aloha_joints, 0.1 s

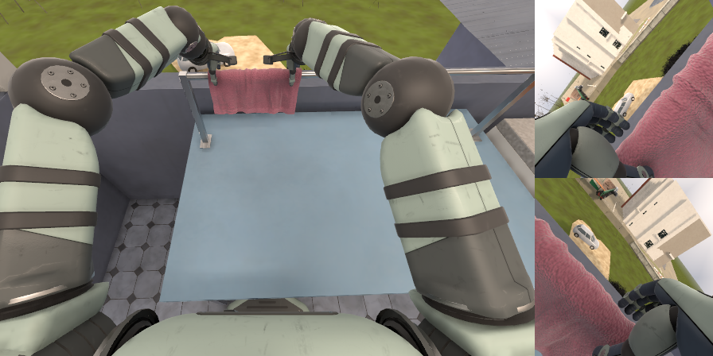R joints 119 -8 23 46 26 -22 -10, 741 -70 1083, 17 1 -99, 99 0 17, 52, tips 13 6 104, 18 70 105, 3 72 105, -11 72 102. L joints 116 10 48 51 42 -8 -36, 739 151 1085, 18 0 -98, -98 -1 -18, 50, tips 12 -8 104, 17 -70 105, 3 -72 105, -10 -72 102. Torso joints 756. Base. Head 0 57. Camera 126 1 1475, 54 0 -84, 0 -100 0
[2.027, 0.169, 0.839, 0.891, 0.728, -0.137, -0.634, 0.62, 0.012, -0.008, 0.104, 0.017, -0.070, 0.105, 0.003, -0.072, 0.105, -0.010, -0.072, 0.102, 2.071, -0.142, 0.403, 0.806, 0.449, -0.382, -0.173, 0.65, 0.013, 0.006, 0.104, 0.018, 0.070, 0.105, 0.003, 0.072, 0.105, -0.011, 0.072, 0.102, 0.756, 0.000, 0.000, 0.000, 0.000, 1.000]

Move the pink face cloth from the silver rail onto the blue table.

[2.027, 0.169, 0.839, 0.891, 0.728, -0.137, -0.633, 0.51, 0.012, -0.013, 0.104, 0.017, -0.065, 0.105, 0.003, -0.067, 0.105, -0.010, -0.067, 0.102, 2.071, -0.142, 0.403, 0.807, 0.449, -0.382, -0.173, 0.54, 0.013, 0.011, 0.104, 0.018, 0.065, 0.105, 0.003, 0.067, 0.105, -0.011, 0.067, 0.102, 0.756, 0.000, 0.000, 0.000, -0.001, 1.000]
